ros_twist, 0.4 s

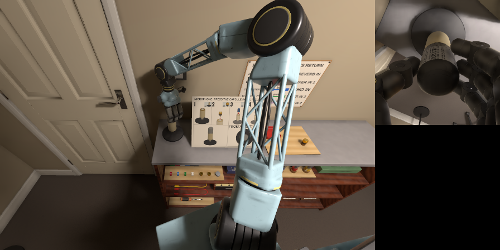R 688 32 1002, 1 0 -100, -98 -21 -1, 46, tips 0 -34 176, 30 25 177, 0 35 178, -30 26 177. Camera 16 176 1623, 65 -24 -72, -34 -94 0

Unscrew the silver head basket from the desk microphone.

twist: {linear: {x: -0.001, y: 0.000, z: 0.001}, angular: {x: -0.01, y: 0.01, z: -0.09}}
gripper: {position: 0.050}
thumb: {thumb_x: 0.000, thumb_y: -0.012, thumb_z: -0.001}
index: {index_x: 0.000, index_y: 0.007, index_z: 0.000}
middle: {middle_x: 0.000, middle_y: 0.012, middle_z: 0.000}
ring: {ring_x: 0.000, ring_y: 0.007, ring_z: 0.000}
